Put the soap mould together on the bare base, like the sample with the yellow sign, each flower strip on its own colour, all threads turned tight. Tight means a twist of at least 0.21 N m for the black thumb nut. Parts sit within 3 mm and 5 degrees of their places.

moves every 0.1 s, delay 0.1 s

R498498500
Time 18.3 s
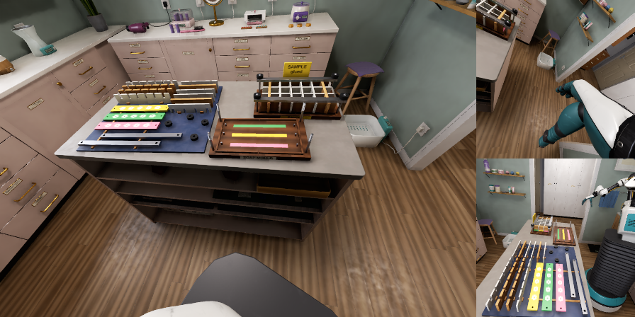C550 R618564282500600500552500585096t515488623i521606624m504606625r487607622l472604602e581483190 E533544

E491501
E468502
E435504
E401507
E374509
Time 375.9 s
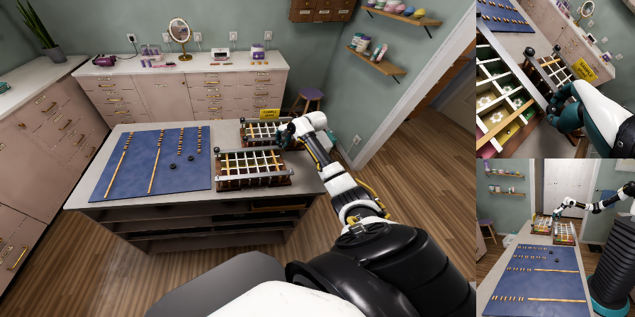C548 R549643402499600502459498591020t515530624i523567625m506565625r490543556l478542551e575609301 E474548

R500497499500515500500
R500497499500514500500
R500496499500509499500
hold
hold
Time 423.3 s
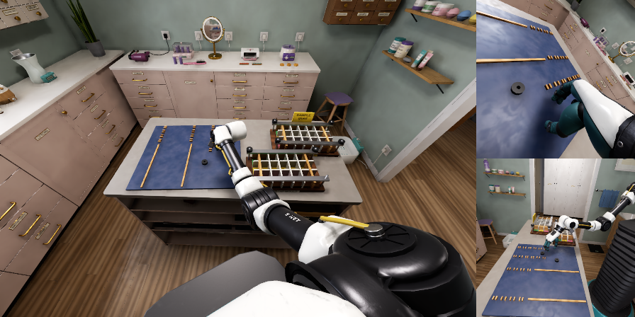C548 R476656400499600502441498580045t515517625i523577625m506577625r490541566l479539560e514614305 E474548

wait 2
R499488498
R498479498501499500500
R493471495501495500500
R487473492500491500500
R477481487500484500500
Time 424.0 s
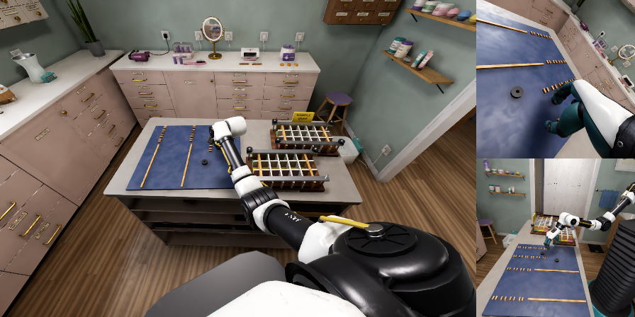C548 R474647399499600503436497577045t515517625i523577625m506577625r490541566l479539560e513613305 E474548

R470491483499479500500
R466498480499476500500
R466498481500476500500
R470500483500479500500
R476503486500483500500
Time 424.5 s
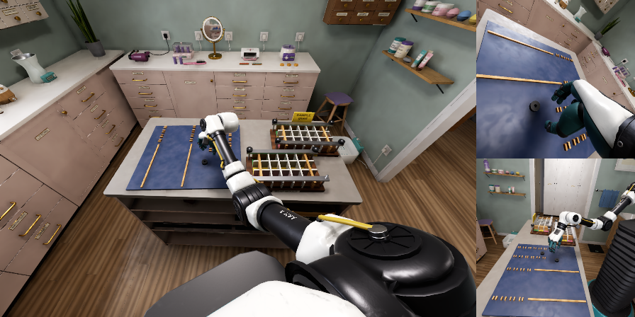C548 R460646391499600502413498550045t515517625i523577625m506577625r490541566l479539560e507610306 E474548

R484511490500489501500
R491519493500493501500
R497523497
R499520498
R500512499
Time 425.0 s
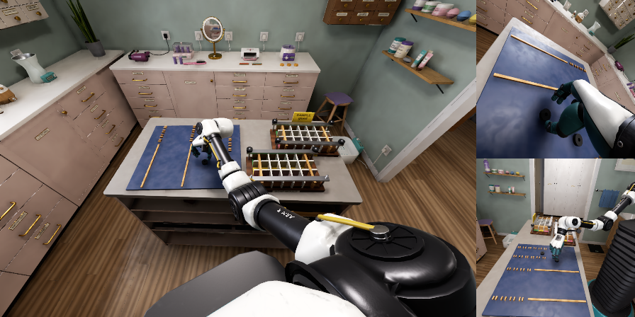C548 R456654389498600501408497540045t515517625i523577625m506577625r490541566l479539560e506609306 E474548

hold
hold
hold
hold
R501505499499500499500
R501512499
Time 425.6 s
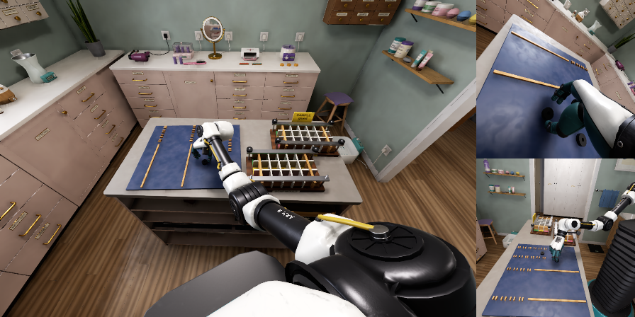C548 R456656388498600501408498540045t515517625i523577625m506577625r490541566l479539560e506609306 E474548

R501515500
R500513499501500500500
R500508499
R500503498
hold
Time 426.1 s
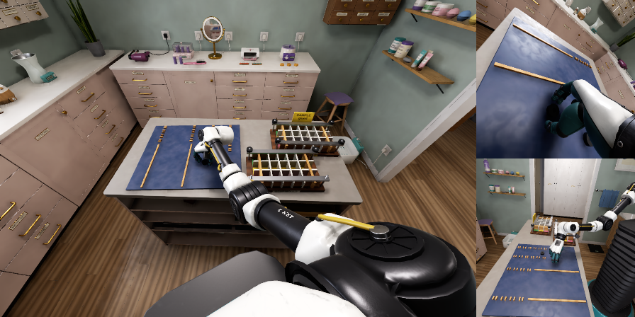C548 R456662389498600501408498540045t515517625i523577625m506577625r490541566l479539560e506609306 E474548

Rt500507500i500495500m500495500
hold
Ri500495500m500495500
Rt500505500i500495500m500495500
Rt500505500i500495500m500495500
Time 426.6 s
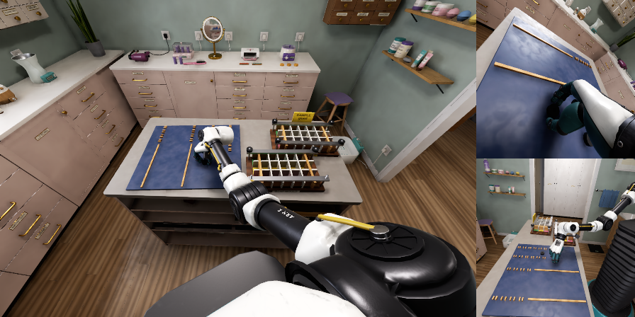C548 R456662389498600501408498540032t515524625i523571625m506571625r490541566l479539560e506609306 E474548

Rt500505500i500495500m500495500
Rt500505500i500495500m500495500
Rt500500499i500495500m500495500
Rt501505498i500498499m500499499
Rt501512496i499496498m500497498r500500498l500500498
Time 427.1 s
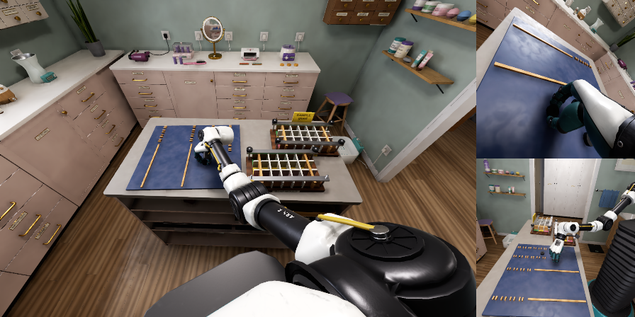C548 R456662389498600501408498540024t515526624i524565626m506565625r490541566l479539560e506609306 E474548

Rt502519495i499494498m500495497r500500497
Ri499492498m500493497l501500497
Rr500500497
Rr500500497l501500498
Rr500500497l500500498
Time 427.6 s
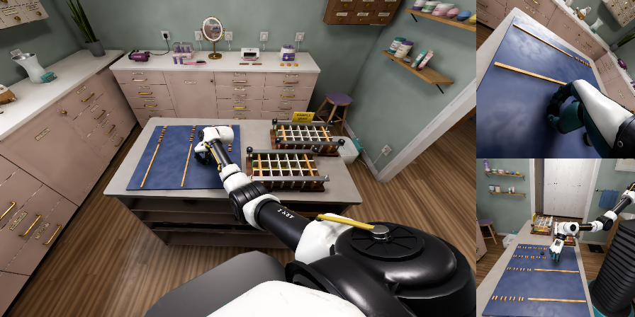C548 R456662389498600501408498540022t515530624i524566625m506566625r490540562l479539556e506609306 E474548

Rr500500497l500500498
hold
Rr500501497l500501498
R500495499
R500490499
R500484499r499501498l500501498
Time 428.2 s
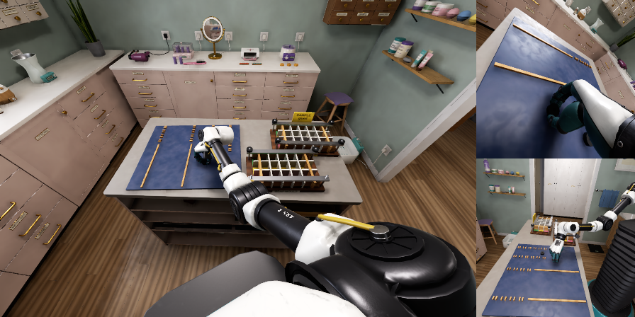C548 R456661389498600501408498540022t515530624i524566625m506566625r490541558l479540553e506609306 E474548

R499479498
R499472498
R499463498
R499458499
R499457499
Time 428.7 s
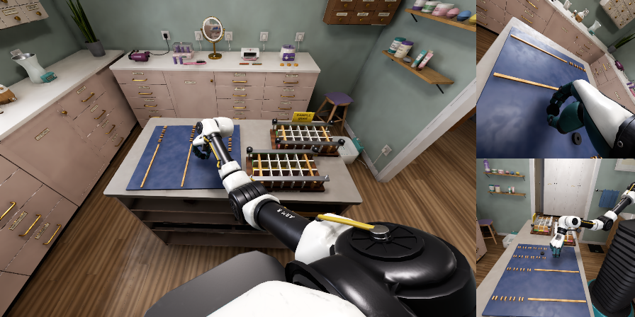C548 R456647389498600501408498540022t515530624i524566625m506566625r490542556l478541551e506608306 E474548

R499462499500500500500
R500469498
R500481498
hold
R499496499
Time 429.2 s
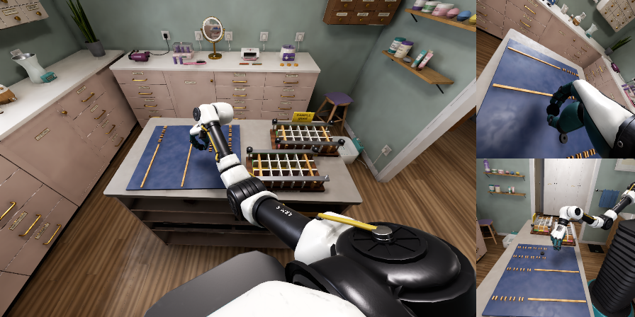C548 R456636389498600501408498540022t515530624i524566625m506566625r490542556l478541551e505606308 E474548

hold
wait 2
R507497494500498500500
R515496489500496500500
R526495482500493500500
R534495477500491500500t502515496i498491497r500501500l500501500
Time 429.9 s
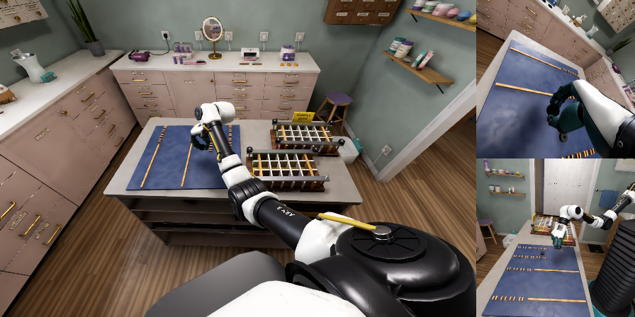C548 R460635386498600501407498537022t515530624i524566625m506566625r490542556l478541551e509610307 E474548

R541494472500489500500
R546493469500487500500
R547493468499486500500
R547493468499486500500
R548493468499486500500
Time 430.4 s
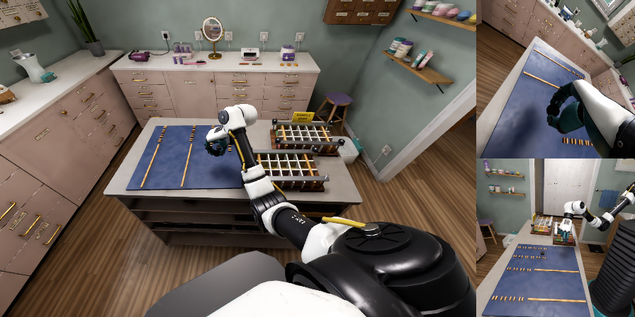C548 R479633374498600501402497518022t515529624i523566625m506566624r490543556l478542551e528619303 E474548

R548493468499487500500
R548493468499487499500
R547493469499487499500
R542493471499488500500
R535495475499490500500
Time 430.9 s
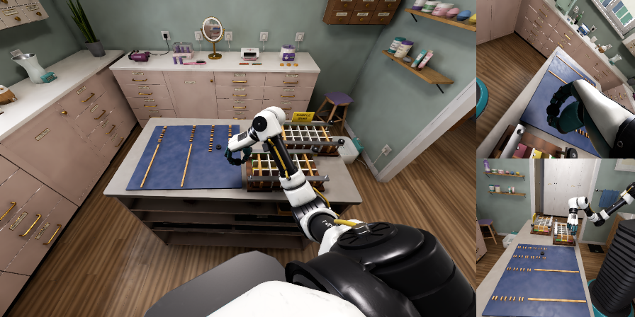C548 R502630360498600501400498497022t515529624i523566625m506566624r490543556l478542551e561617300 E474548

R523503483499493500500
R512510491499496500500
R503510497
hold
hold
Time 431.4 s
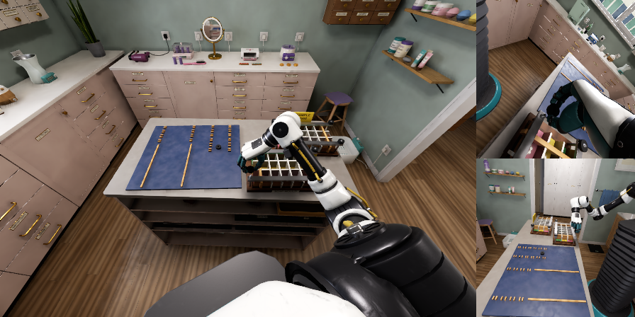C548 R510633354498600500401498489022t515529624i523566625m506566624r490543556l478542551e572614297 E474548

hold
hold
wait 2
R499499500
hold
hold
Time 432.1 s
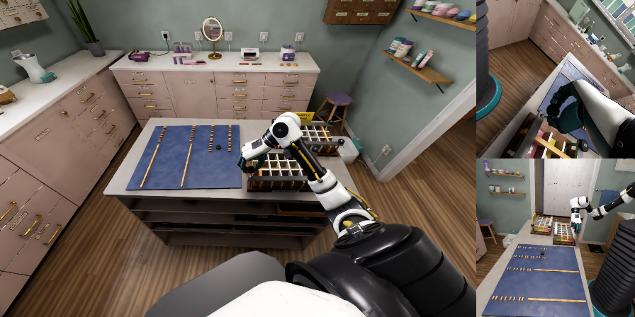C548 R510633355498600500401498489022t515529624i523566625m506566624r490543556l478542551e572614297 E474548

hold
R501504500
R503509500
R503512499
R501511499
R499508499
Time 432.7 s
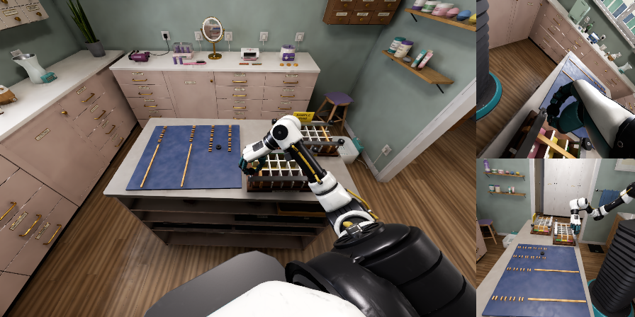C548 R511637355498600500401498489022t515529624i523566625m506566624r490543556l478542551e573615296 E474548

R498505499
R499503499
R499503499t501516496i500491498
R500504499
R499504499
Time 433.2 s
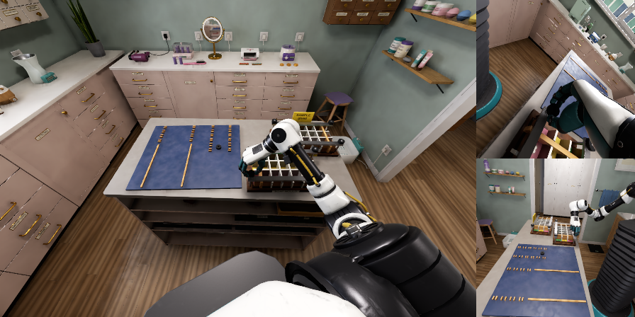C548 R511640355498600500401498489022t515529624i524566625m506566624r490543556l478542551e572616295 E474548

hold
hold
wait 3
R499501499
R499504499
R499505499
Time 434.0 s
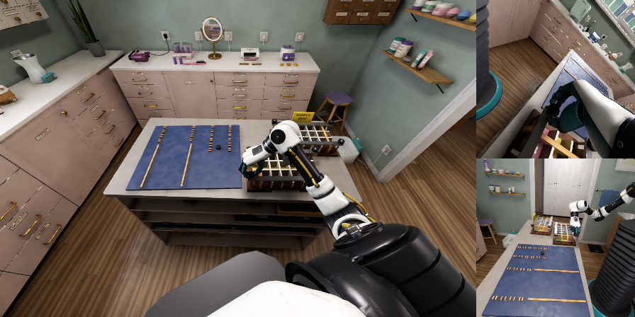C548 R511641355498600500401498489022t514529624i525566625m506566624r490543556l478542551e571617294 E474548

R499504500t502512497i498494498m500495499
Rt501504499i499498500m500498500
Rt500499500i500501500m500501500
Rt500497500i501503500m500503500
Rt500495500i501505500m500505500
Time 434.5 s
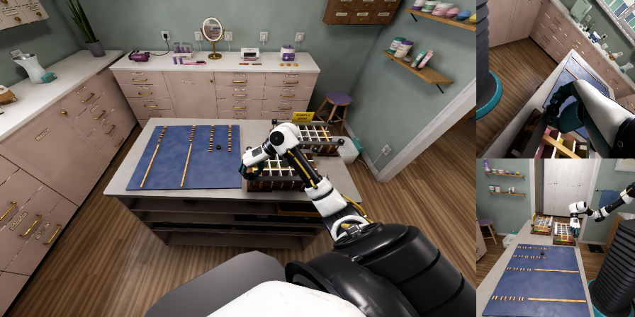C548 R511643355498600500401498489025t515528625i524567625m506567625r490543556l478542551e571617294 E474548

Ri500504500
Rt500496500i500502500m500501500r500499502l500499502
Rt500498500i499500500r500497503l500499503
R500499497m499500500r500498506l501498505
R501500490m500501500r500499504l501499503
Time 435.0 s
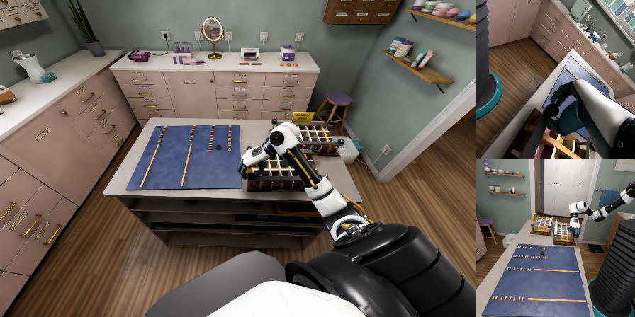C548 R511643355498600500401498489033t515522624i524571625m506570625r490540559l478541553e571617293 E474548

R502500483r500500503l501498504
R508500483r500500502
R513499488r500500502l501499503
R508499501r500500502l500500502
R497499513r500500502
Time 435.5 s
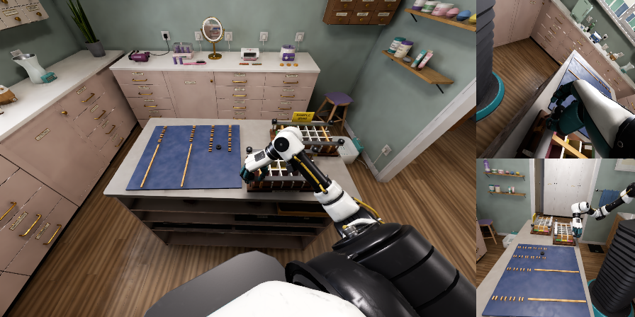C548 R515643349498600500401498489035t515522624i524571625m507573625r490540564l479539559e580613290 E474548

R491499522m499497500r500500502
R494499526m498495499
R500499526m498494499
R501499523m499495499
R488499512i498495499m500499500
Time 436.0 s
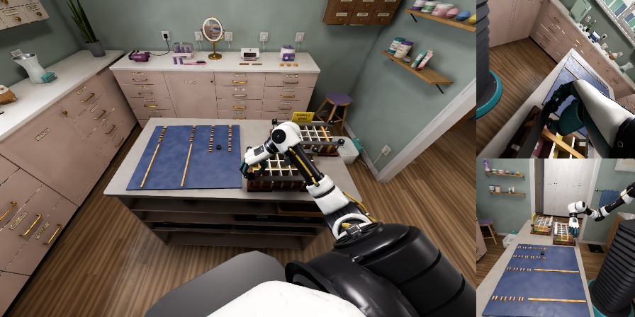C548 R514643359498600500401498489036t515522624i525576626m506571625r490540566l478539560e570616297 E474548

R474499498i498494499m501501500
R480498484
R497497476501500500500i501500500
R504498471i501501500
R502499470
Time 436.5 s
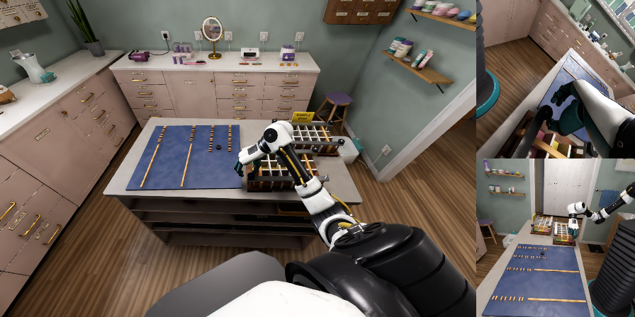C548 R509643355498600500401498489036t512520625i524570625m506571625r490540566l478539560e569619293 E474548

R510499478t504504499
R523499490t504505499
R519499505t501502500
R504499515t500500501
R493498522
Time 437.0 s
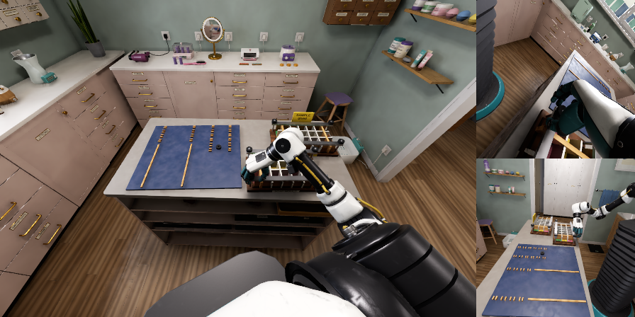C548 R514643350498600500401498488035t516523624i524571625m507574626r490540566l478539560e578614291 E474548

R494499526
R499499526m499494499
R501499524m499495499
R488499512i498496500m500499500
R474499498i498494499m500501500
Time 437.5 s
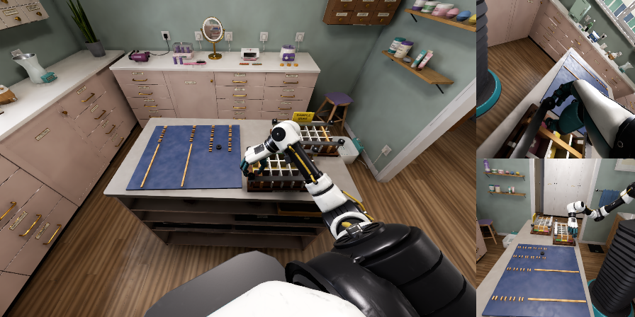C548 R514643361498600500401498489035t515523625i524574625m506570625r490540566l478539560e568616297 E474548

R480498483i499498500
R497497476
R505498472i501501500
R501499471t503501499
R510499478t504503499
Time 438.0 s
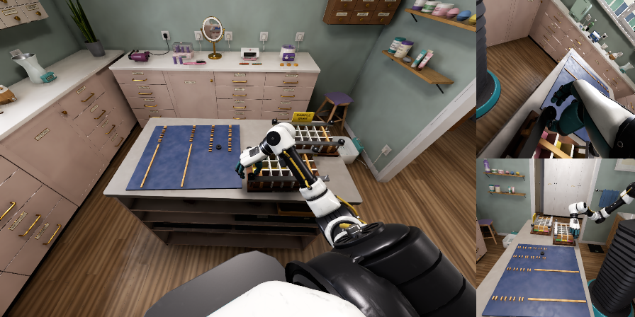C548 R509643353498600501401498489038t512519625i523571625m506571625r490540566l478539560e570619291 E474548

R523499489t504505499
R520498504t501501500
R504499515
R493499522t499500500
R494499526t499500500m499496499
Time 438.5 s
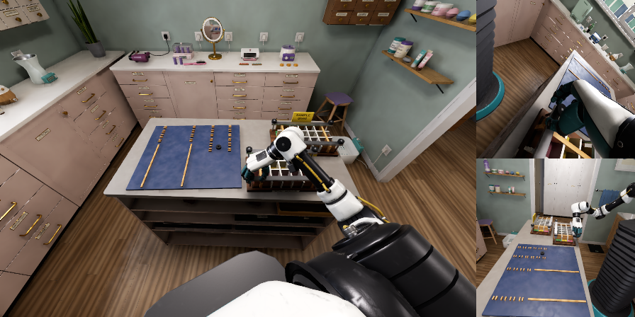C548 R513643352497600500401497488036t516522624i524571625m507576626r490540566l478539560e575615293 E474548

R499499526m499494499
R501499524m499495499
R488499512i499495500m500499500
R474499497i498494500m500501500
R480498483i499498500
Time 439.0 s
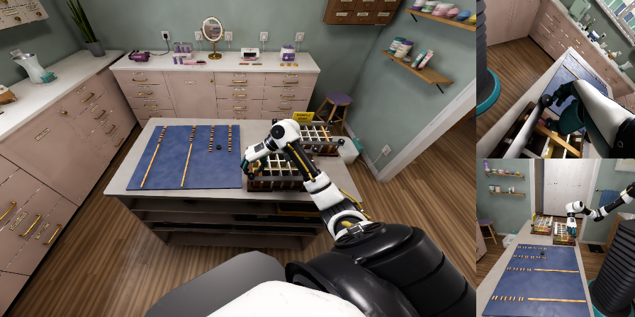C548 R511643361497600500401497489034t515522624i524572625m506570625r490540566l478539560e564618297 E474548

R497497476
R505498472i501501500
R501499471
R510499478t504503500
R523498489t504505500
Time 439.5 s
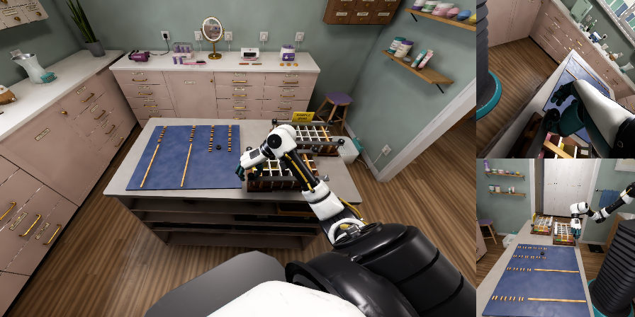C548 R508643350498600500401498489036t514520624i524571625m506571625r490540566l478539560e572619290 E474548

R520498504t501502500
R504499515t500501500
R493499522t499499500
R494499526
R499499527m499494499
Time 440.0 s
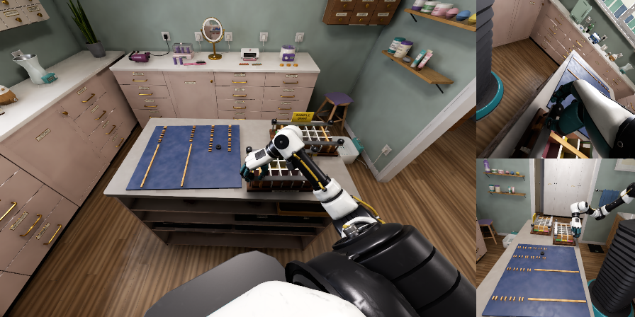C548 R513643354497600500401497488036t515523624i524571625m507576626r490540566l478539560e573616294 E474548

R501499524m499494499
R488499512i498495499m500499500
R474499497i498494499
R479499483i499498500
R497498476m500501500
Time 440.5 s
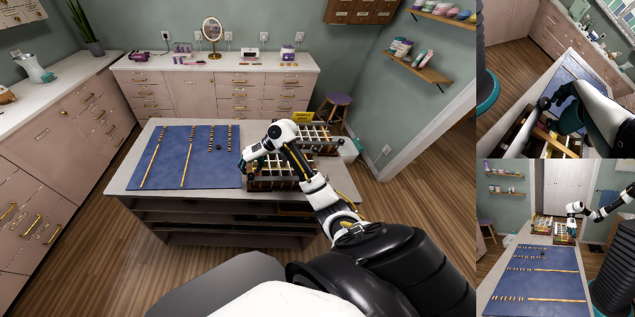C548 R507643359497600500401497489034t515522624i523570625m506571625r490540566l478539560e562619296 E474548

R505498472i501501500
R502498471t503502500
R510499478t504504500
R523499490t504505499
R519499505t501501500
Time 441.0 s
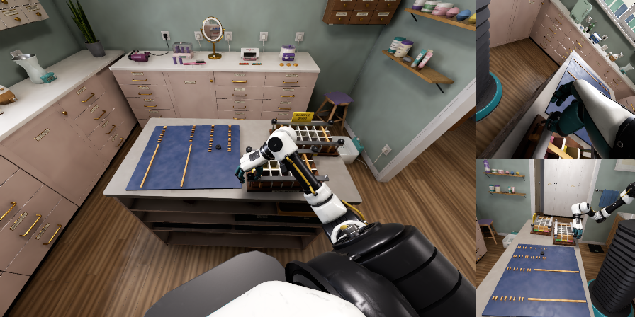C548 R511643349498600501401498489035t515522625i524571625m506571625r490540566l478539560e577616290 E474548

R504498515
R493499522t499499500
R494499526m499496499
R499499526m499494499
R503499524m499495499
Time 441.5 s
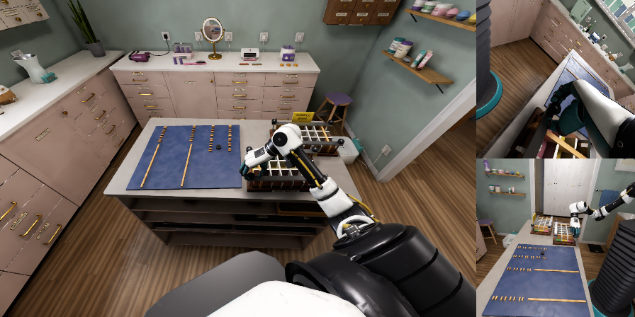C548 R513643357497600500401497488036t515522624i525574626m506573625r490540566l478539560e572616295 E474548

R504499516i498495500m500499500
Rm500501500
R500498500
hold
Ri500501500
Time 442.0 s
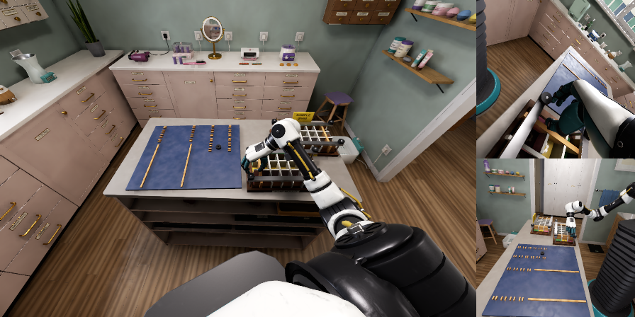C548 R514643362498600500401498489034t515522624i523571626m506571625r490540566l478539560e569615297 E474548

hold
R496498499
R483499495
R471499490
R480499482
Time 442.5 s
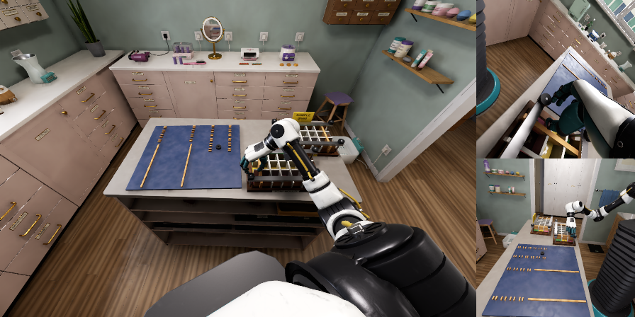C548 R510643361497600500401498489034t515522624i523571626m506571625r490540566l478539560e564618297 E474548

R498498477
R506498472
R502498471
R511499477t506503500
R523499489t505506500
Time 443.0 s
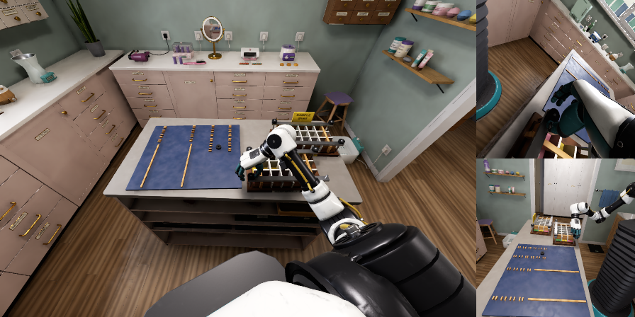C548 R508643350498600501401498489037t514520624i523572626m506571625r490540566l478539560e572619290 E474548

R520499504t501502500
R504499515t499500500
R493499522
R494499526
R499499527m499494499
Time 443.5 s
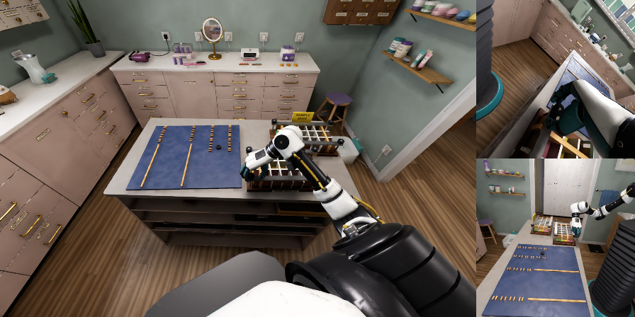C548 R513643354497600500401497488036t515522624i523572626m507576626r490540566l478539560e573616294 E474548

R501499524m500495499
R488499512i500495499m500499500
R474498497i500494499
R480498483i500499499
R497497476m500501500
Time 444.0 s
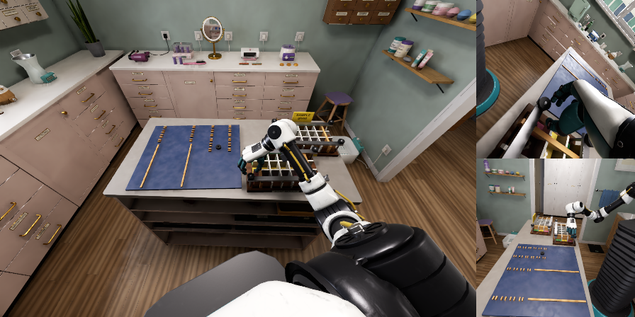C548 R507643360497600500401497489033t515522624i524570625m506571625r490540566l478539560e562619296 E474548

R505499472i500501500
R501499472
R510499478t504504500
R523498489t504505500
R520498504t501502500
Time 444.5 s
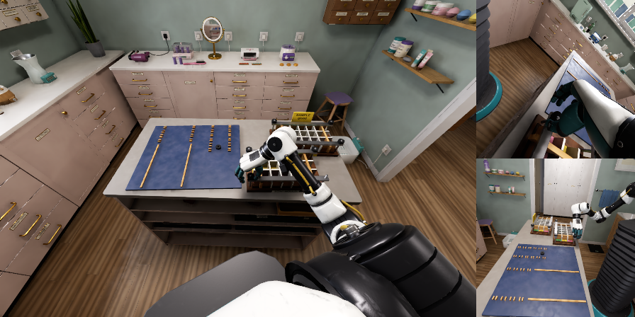C548 R511643349498600501401498489035t515522624i524571625m506571625r490540566l478539560e577616290 E474548

R504499515
R493499522t499499500
R494499526m499496499
R499499526m499494499
R501499524m499494499
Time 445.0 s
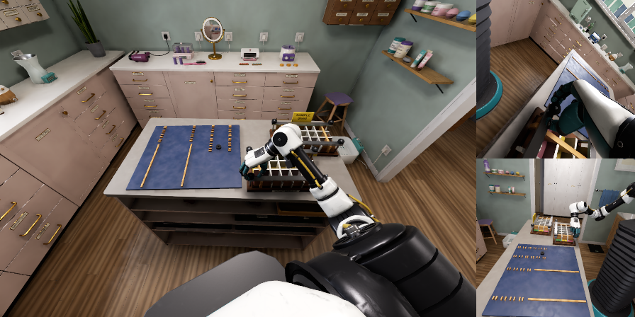C548 R513643357497600500401497488036t515522624i525574625m506573625r490540566l478539560e572616295 E474548

R488499512m500499500
R474499498i499494500
R479498483i500498500
R497498476m500501500
R505498472i500501500
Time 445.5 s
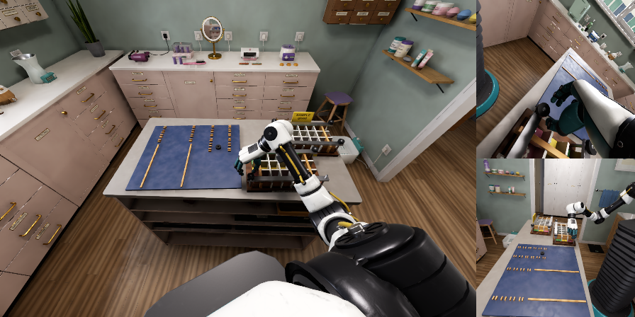C548 R507643358498600500401498489034t513521624i524570625m506571625r490540566l478539560e565619294 E474548

R502499471t503502500
R510499478t504504500
R523499489t504505500
R519498505t501502500
R504499515t499500500
